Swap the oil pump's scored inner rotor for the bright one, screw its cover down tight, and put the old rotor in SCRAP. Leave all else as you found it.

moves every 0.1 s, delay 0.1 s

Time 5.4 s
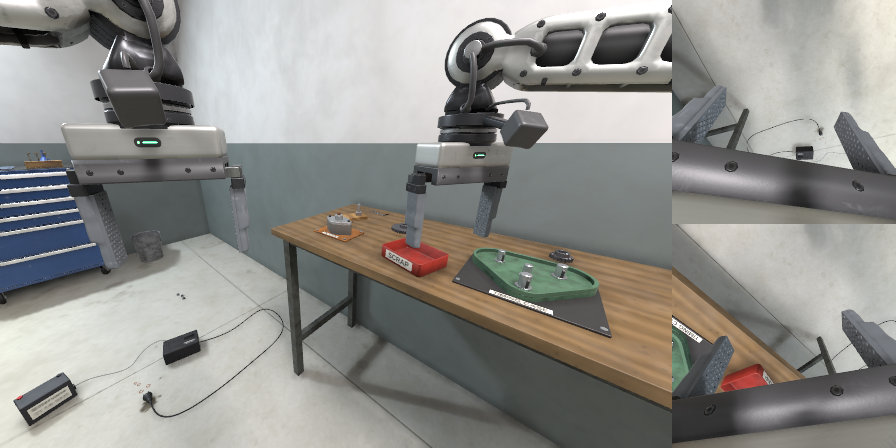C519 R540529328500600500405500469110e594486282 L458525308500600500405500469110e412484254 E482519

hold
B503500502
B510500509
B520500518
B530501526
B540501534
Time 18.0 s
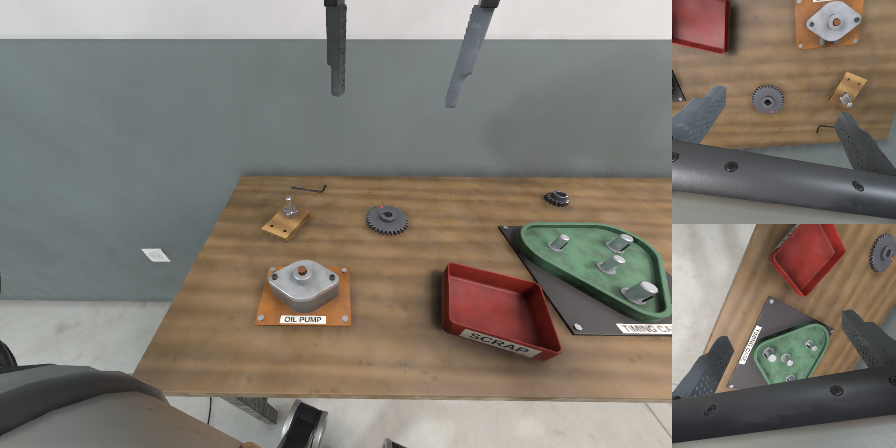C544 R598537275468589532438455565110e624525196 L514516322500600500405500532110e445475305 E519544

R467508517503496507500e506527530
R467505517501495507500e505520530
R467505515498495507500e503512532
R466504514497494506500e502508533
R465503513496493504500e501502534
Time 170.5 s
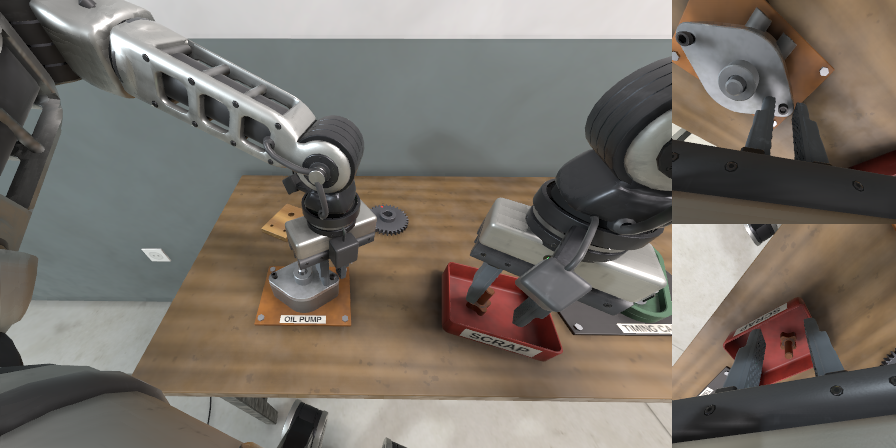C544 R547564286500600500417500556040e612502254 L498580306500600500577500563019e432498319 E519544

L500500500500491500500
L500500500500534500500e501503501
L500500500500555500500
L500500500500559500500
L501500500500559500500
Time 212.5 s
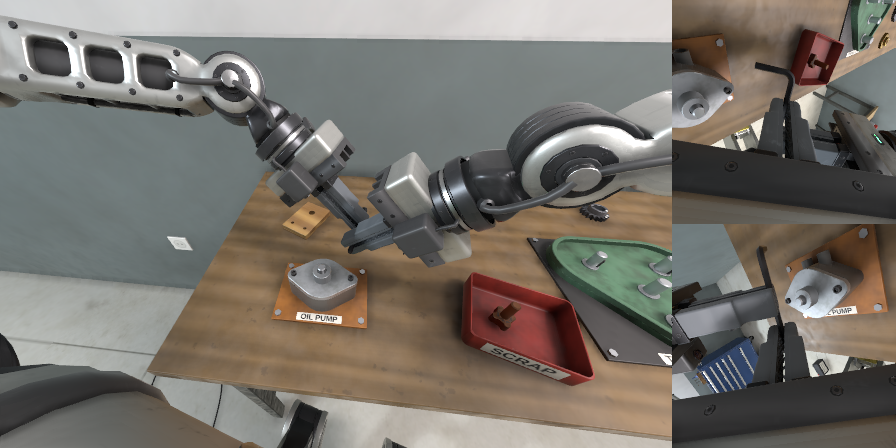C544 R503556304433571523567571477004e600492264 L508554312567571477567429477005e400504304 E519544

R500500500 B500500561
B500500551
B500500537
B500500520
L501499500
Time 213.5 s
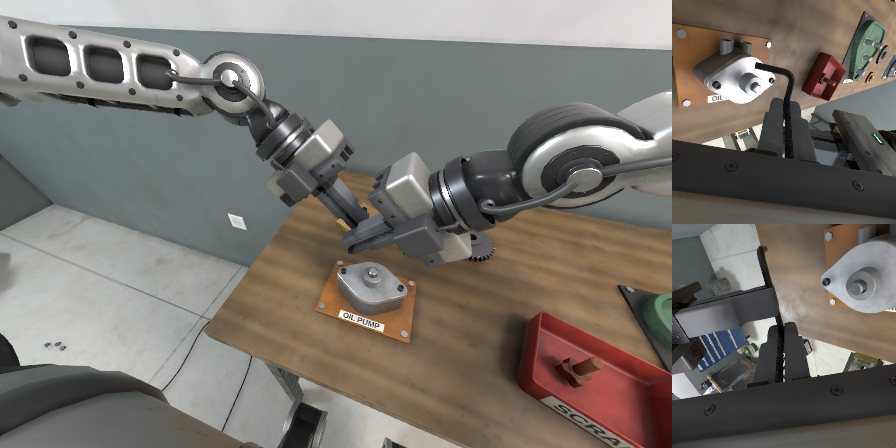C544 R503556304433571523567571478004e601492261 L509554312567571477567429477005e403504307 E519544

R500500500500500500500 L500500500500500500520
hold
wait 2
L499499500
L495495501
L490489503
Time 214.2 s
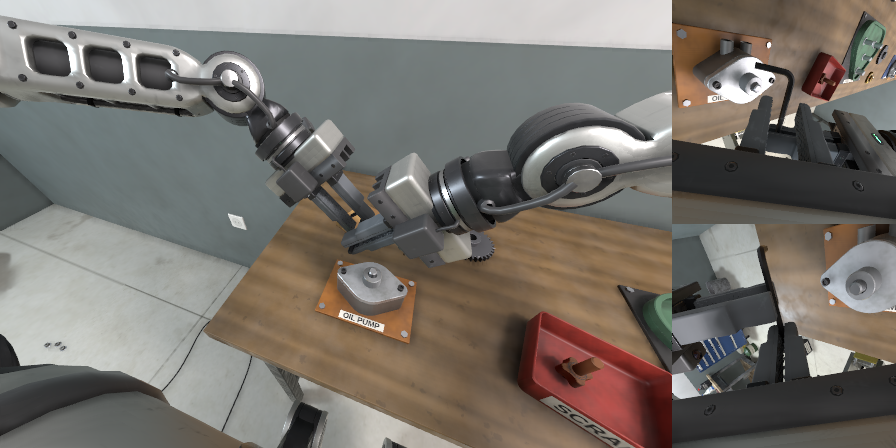C544 R503556304433571523567571477004e601492261 L508554312567571477567429477025e402504306 E519544

L480481506
R500500500500500499500 L469475507501499501500
R500500501499500496500 L460476504503498501500
R499501503497500492500 L455479500504496502500
R499502506494500484500 L452482499504495503500
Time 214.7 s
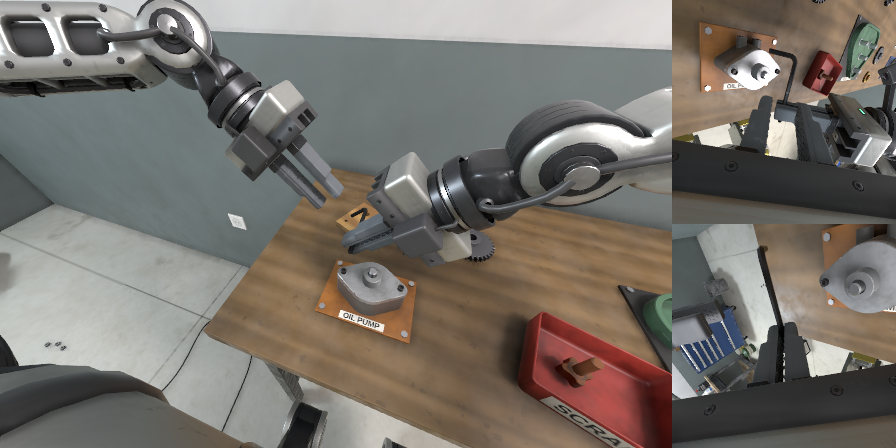C544 R503556304436574522570568477004e599491262 L493543314567572481568431477025e388510294 E519544

R500502508492500477500 L451483498505496503500
R500502508491500473500 L451484499505496503500
R501502508491500472500 L451484498505495503500
R501502509491500472500 L453484499504495503500
R501502509492498473500 L457485499504496503500
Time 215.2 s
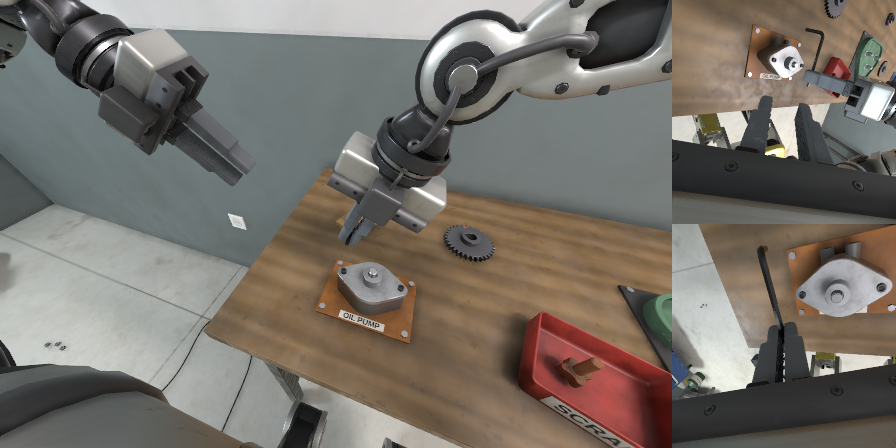C544 R504557308475597508591526469004e574481271 L466533314565576494573436477025e378526279 E519544

R501502509495484480500 L468489499503498502500
R500502508498468489500 L480493499502499502500
R500502508500457496500 L492497500
R498502508500452499500 L498499500
R498502508500450500500
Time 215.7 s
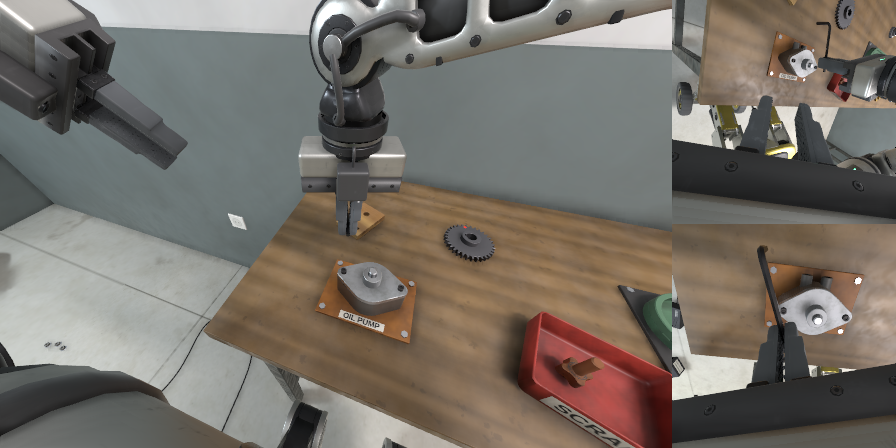C544 R503558313500600500598500519004e564488278 L454529313563578499576439477025e377531276 E519544

R498503508500449500500e502515509
R498503509501449500500e501514508
R497504508501449500500e500515508
R498504508500449500500e500515507
R498503508500449500500e499515507
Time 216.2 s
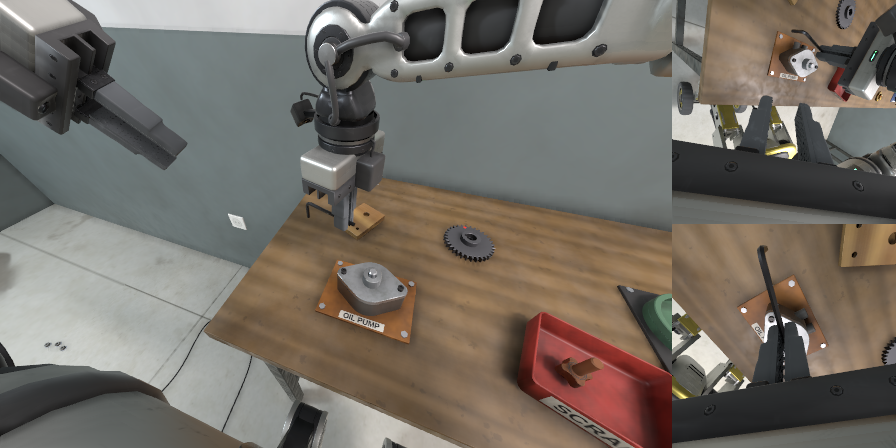C544 R502560317500600500541500591004e565496283 L454529313562578499576439477025e377531276 E519544

R499503508500449500500e499514506
R498504508500449500500e498514506
R498504509500449500500e497513506
R498504508500449500500e497512505
R498504508500449500500e497512504
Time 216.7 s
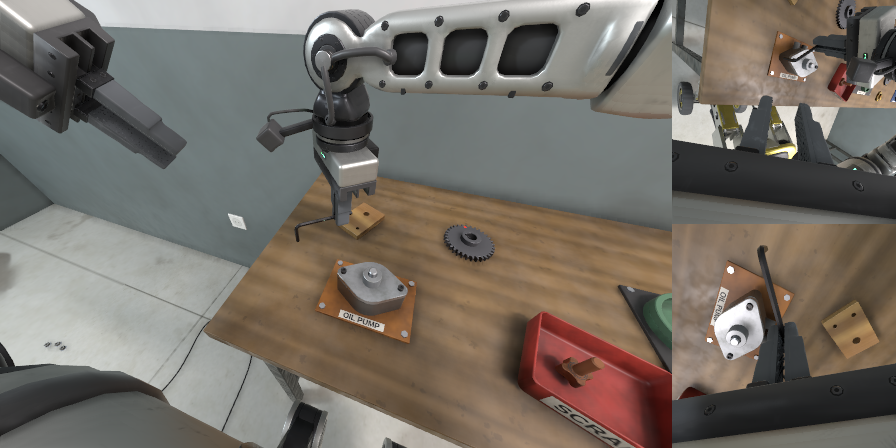C544 R501562322500600500449500586004e563504286 L454529313562578499576439477025e377530276 E519544

R498504508500449500500e496511504
R499504507500449500500
R499504507500450500500
R499505506500457500500
R498508506500467500500
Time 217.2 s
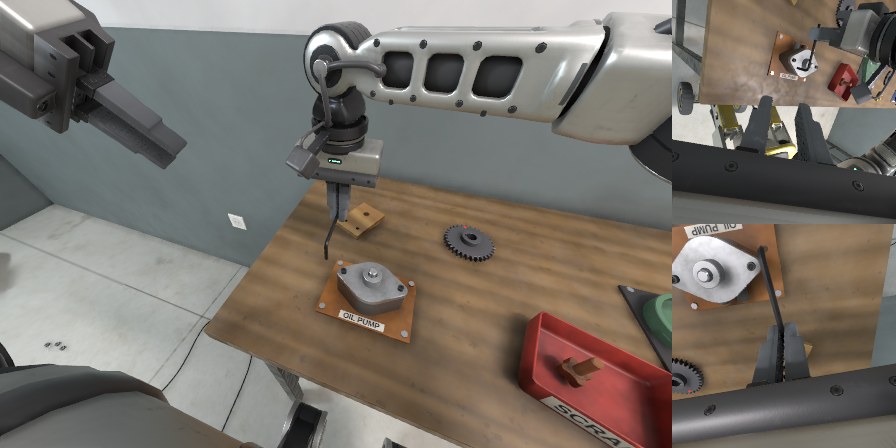C544 R500564326500600500400500509004e562510288 L454529313562578499576439477025e377530276 E519544

R499514504500482500500
R500517502500494500500
R500515500
R500511500
R500506500
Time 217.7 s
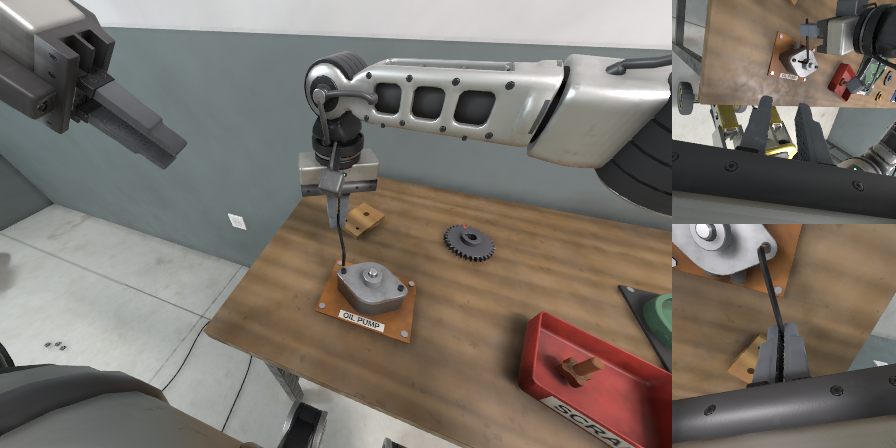C544 R500571327500600500401500486004e561514289 L454529313562578499576439477025e377530276 E519544

hold
hold
hold
R500501500
hold
R501502500
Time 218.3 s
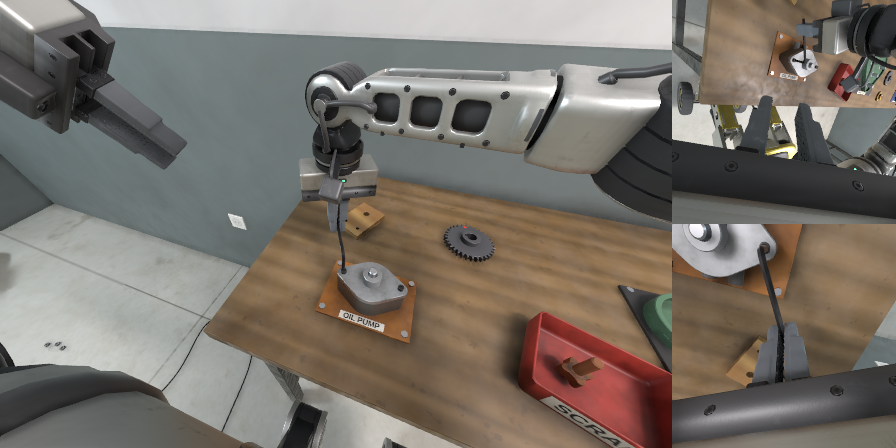C544 R500572327500600500401500486004e561514289 L454529313562578499576439477025e377530276 E519544

R501502500
R500502500
R500502500
R500503499
R500503499
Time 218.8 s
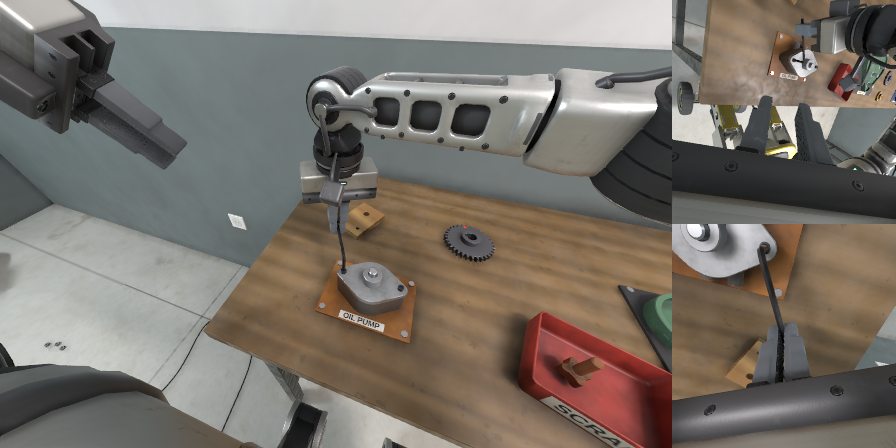C544 R500574327500600500401500486004e561515289 L454529313562578499576439477025e377530276 E519544

R500502500
hold
hold
R502500500501503500500
R505500500501508500500
R509501500500514500500
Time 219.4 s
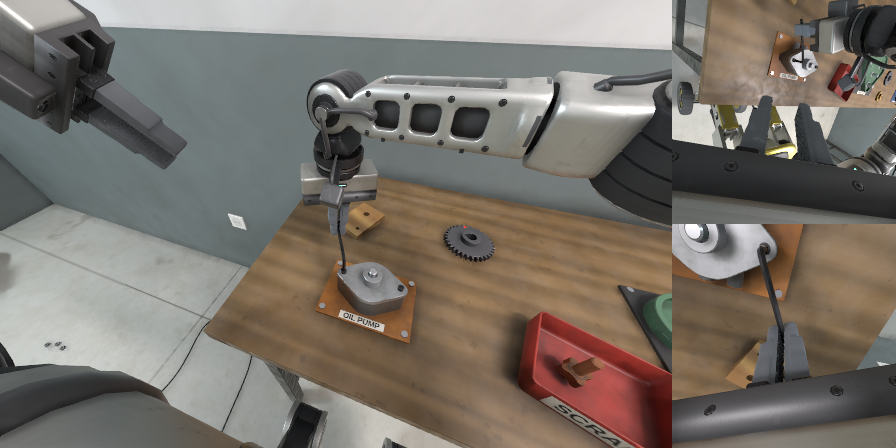C544 R501574327500600500401500490004e563515289 L454529313562578499576439477025e377530276 E519544

R512501500499518500500
R515501498500524500500
R518500496500528499500
R519501494500529499500
R518501492499529500500
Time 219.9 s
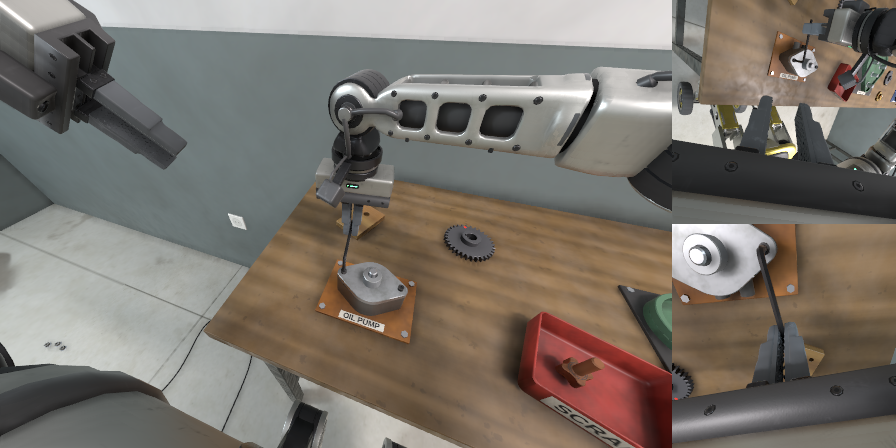C544 R508574326500600501405499531004e570513287 L454529313562578499576439477025e377530276 E519544

R518501490499530500500e517493494
R517501487499529499500e516491493
R515500485499529499500e515492493
R514501484499529500500e515494493
R512501482499529500500e513493493
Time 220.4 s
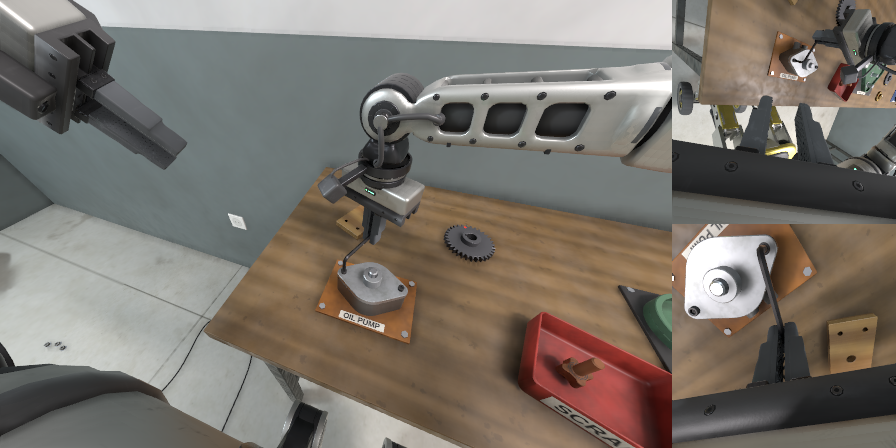C544 R516574321500600501435499576004e580509283 L454529313563578499576439477025e377530276 E519544

R510500481498529500500
R508500479498529500500
R506500478498529500500
R504500477498529500500
R501500476498529500500
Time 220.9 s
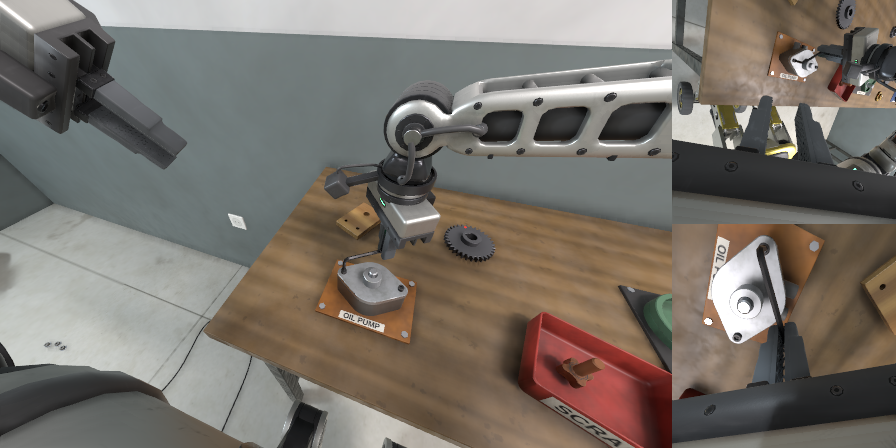C544 R521574312500600502483498599004e585505280 L454529313562578499576439477025e377530276 E519544

R499500476498529500500
R496500476498529500500e499489496
R493500476497529501500e497488497
R491500476497530501500
R488500477498530501500
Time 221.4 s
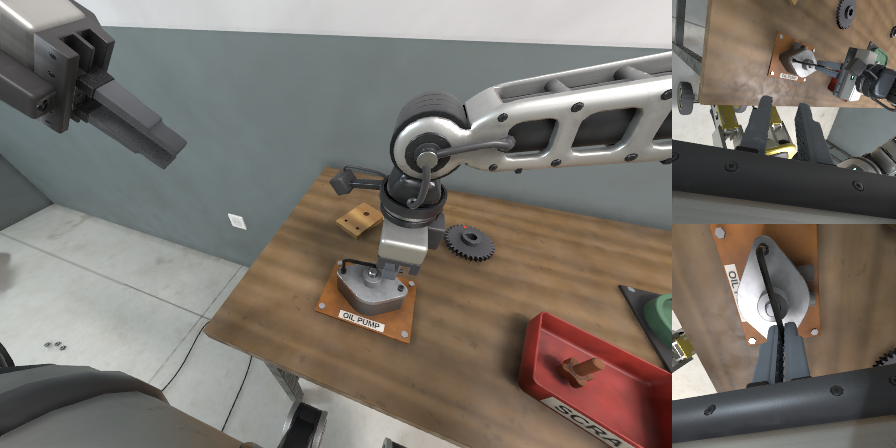C544 R519574302500600501536498593004e585500278 L454529313562578499576439477025e377530276 E519544

R485500478498529501500
R483500479498529501500
R480500481498529502500
R478500483498530502500
R476500485498530502500
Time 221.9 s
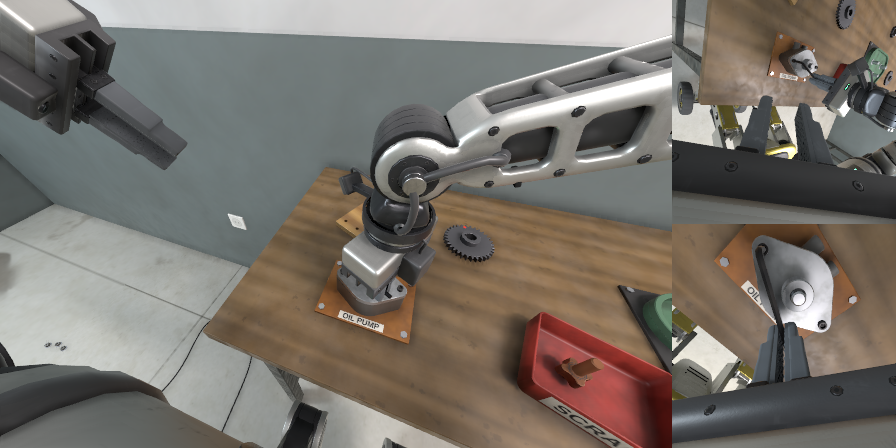C544 R514574295502600501579498561004e578495278 L454529313562578499576439477025e377530276 E519544

R475500488499528502500
R475500490499526503500
R475500493499525503500
R475500495499523503500e480493501
R476500497499521504500
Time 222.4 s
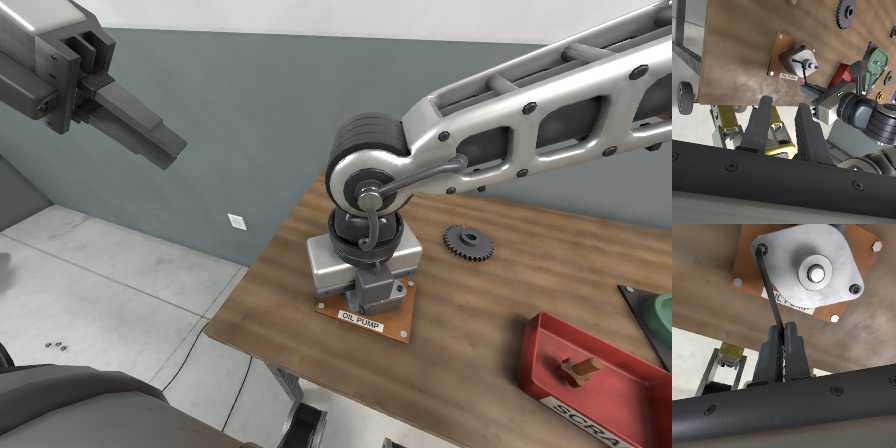C544 R506574291503600501598497517004e568490279 L454529313562578499576439477025e376530276 E519544

R477500499500519504500
R479500500500516503500
R480500501500513503500
R481500502500511504500
R482500502500510504500
